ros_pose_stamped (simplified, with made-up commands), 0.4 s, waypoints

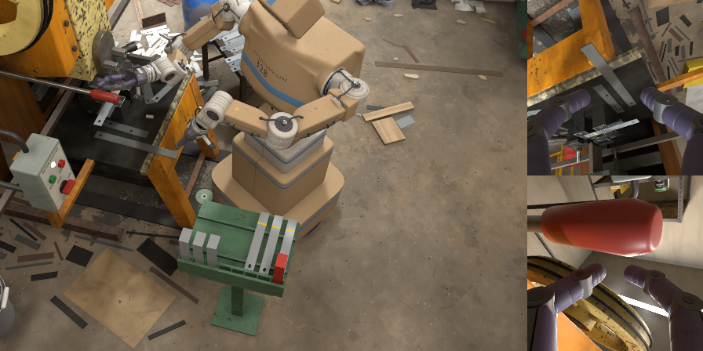R 598 -273 387, 96 -4 29, -5 95 30, 16, tips 0 -17 146, 0 16 146. L 461 -65 175, 14 -45 -88, 99 12 10, 46, tips 0 32 146, 0 -31 147. Base. Camera 1111 885 1655, -42 -37 -83, -71 70 5
right_pose: {position: {x: 0.5983, y: -0.2730, z: 0.3872}, orientation: {x: 0.107, y: 0.587, z: 0.109, w: 0.795}}
right_gripper: {position: 0.0161}
right_thumb: {thumb_x: 0.0000, thumb_y: -0.0168, thumb_z: 0.1456}
right_index: {index_x: 0.0000, index_y: 0.0159, index_z: 0.1465}
left_pose: {position: {x: 0.4608, y: -0.0651, z: 0.1753}, orientation: {x: 0.653, y: 0.717, z: -0.124, w: 0.211}}
left_gripper: {position: 0.0458}
left_thumb: {thumb_x: 0.0000, thumb_y: 0.0317, thumb_z: 0.1456}
left_index: {index_x: 0.0000, index_y: -0.0307, index_z: 0.1466}
base: {forward: 0.0000, left: 0.0000, turn_left: 0.000}

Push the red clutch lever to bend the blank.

right_pose: {position: {x: 0.5986, y: -0.2733, z: 0.3713}, orientation: {x: 0.107, y: 0.587, z: 0.109, w: 0.795}}
right_gripper: {position: 0.0358}
right_thumb: {thumb_x: 0.0000, thumb_y: -0.0268, thumb_z: 0.1456}
right_index: {index_x: 0.0000, index_y: 0.0259, index_z: 0.1465}
left_pose: {position: {x: 0.4607, y: -0.0650, z: 0.1753}, orientation: {x: 0.653, y: 0.717, z: -0.124, w: 0.211}}
left_gripper: {position: 0.0460}
left_thumb: {thumb_x: 0.0000, thumb_y: 0.0316, thumb_z: 0.1456}
left_index: {index_x: 0.0000, index_y: -0.0310, index_z: 0.1467}
base: {forward: -0.0002, left: -0.0003, turn_left: 0.000}
